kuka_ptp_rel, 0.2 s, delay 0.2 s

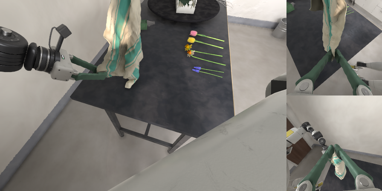R joints -12 118 73 105 -28 41 109, 574 -199 526, 32 88 -36, 94 -35 -2, 2. L joints 131 29 -104 108 -33 11 87, 546 -40 154, 4 -71 -70, -100 -3 -3, 2. Torso joints 428. Camera 189 -32 504, 49 -25 -84, -45 -89 0

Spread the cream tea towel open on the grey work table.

R: PTP_REL {A1 4.09, A2 -3.34, A3 -1.23, A4 0.12, A5 -4.89, A6 2.52, A7 -1.63}
R: GRIP(0.2)
L: PTP_REL {A1 5.15, A2 -0.91, A3 1.90, A4 1.39, A5 -5.20, A6 3.37, A7 2.95}
L: GRIP(0.1)
